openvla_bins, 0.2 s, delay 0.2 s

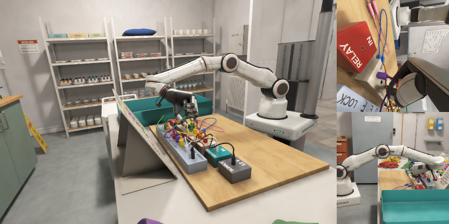R 101 58 832, 17 82 -55, 98 -12 13, 0, tips 21 53 175, 24 82 177, 9 64 90, -14 60 80, -31 59 73. Base. Camera 388, -6 -96 -29

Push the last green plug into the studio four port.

128 128 128 128 128 128 0 128 128 128 128 128 128 128 128 128 128 128 128 128 128 128 128 128 128
